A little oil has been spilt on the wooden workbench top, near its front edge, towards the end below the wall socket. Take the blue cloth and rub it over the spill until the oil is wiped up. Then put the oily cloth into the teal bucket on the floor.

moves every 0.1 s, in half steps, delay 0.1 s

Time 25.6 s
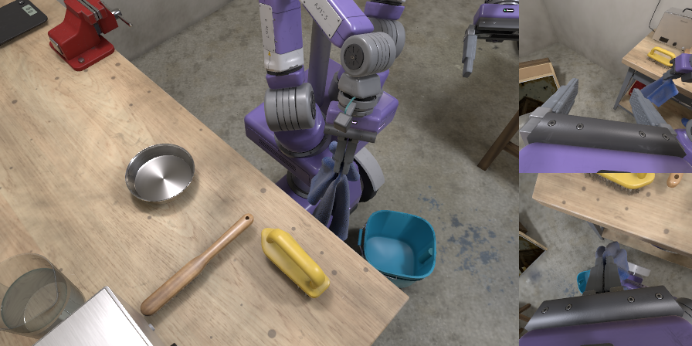C557 R535669360488591461404500528007e505609448 L607637389482545412403509524094e591611511

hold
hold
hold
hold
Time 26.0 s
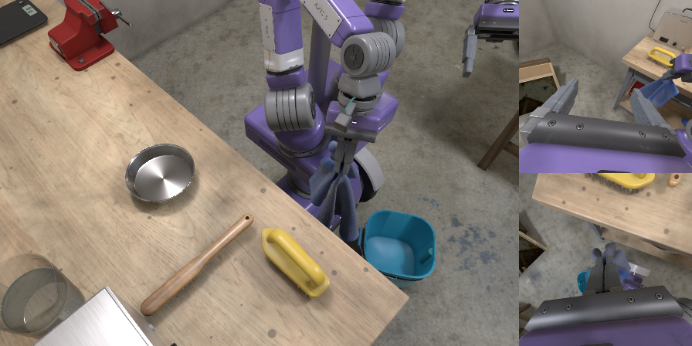C557 R535669360488591461404500528007e505609448 L607637389482545412403509524094e591611511

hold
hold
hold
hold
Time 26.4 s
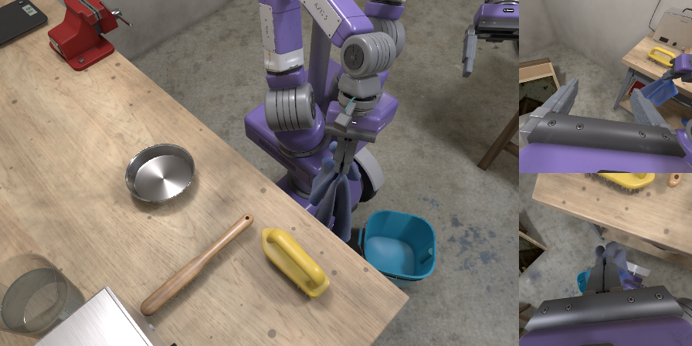C557 R535669360488591461404500528007e505609448 L607637389482545412403509524094e591611511

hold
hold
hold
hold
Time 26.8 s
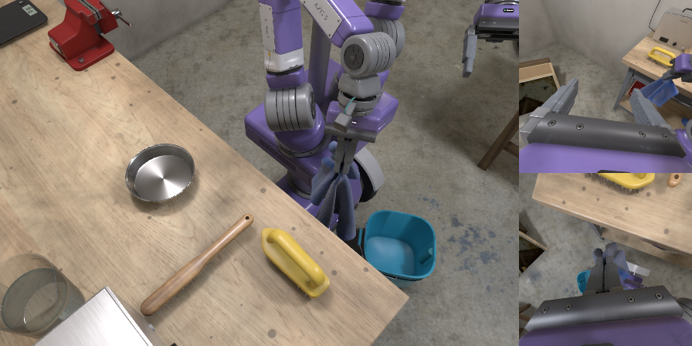C557 R535669360488591461404500528007e505609448 L607637389482545412403509524094e591611511

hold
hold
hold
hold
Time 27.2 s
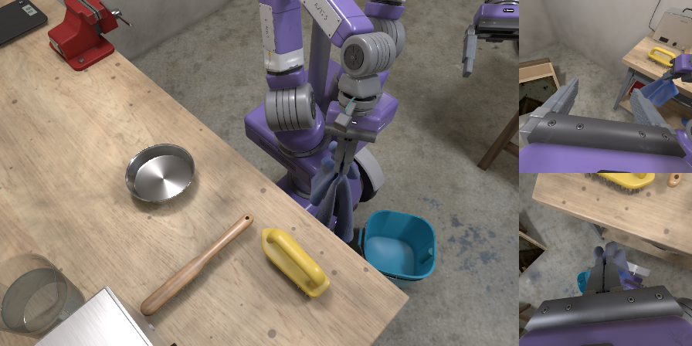C557 R535669360488591461404500528007e505609448 L607637389482545412403509524094e591611511

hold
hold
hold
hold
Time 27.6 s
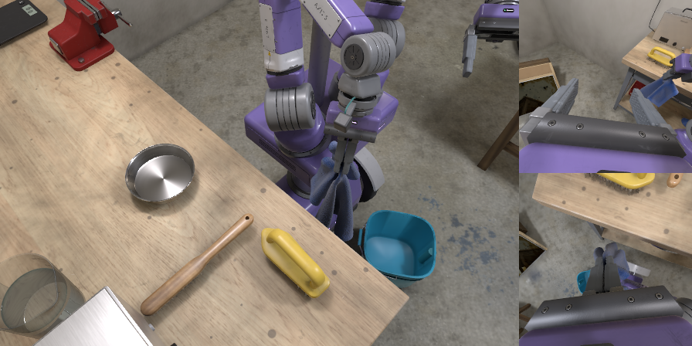C557 R535669360488591461404500528007e505609448 L607637389482545412403509524094e591611511

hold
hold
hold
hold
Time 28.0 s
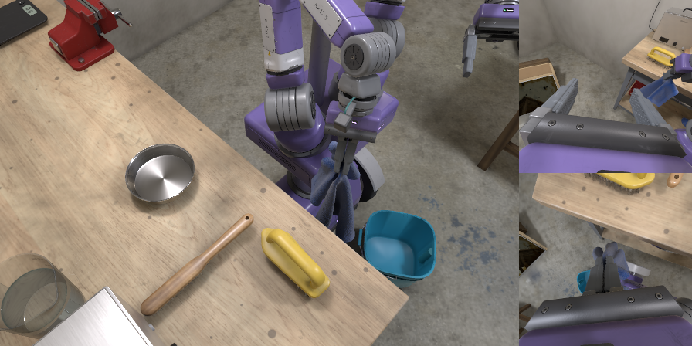C557 R535669360488591461404500528007e505609448 L607637389482545412403509524094e591611511

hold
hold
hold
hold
